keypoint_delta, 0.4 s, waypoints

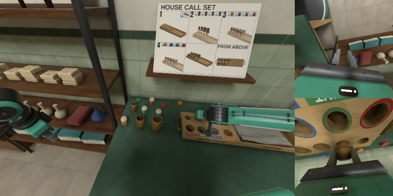R 325 533 463, 6 77 64, -100 -1 10, 41. L -389 416 249, -1 99 13, -88 -7 47, 24. Base. Head -8 40. Camera 1415, 0 64 76, 100 0 0

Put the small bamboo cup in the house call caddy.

R501500500495501500504501499 L500500500 B500500500
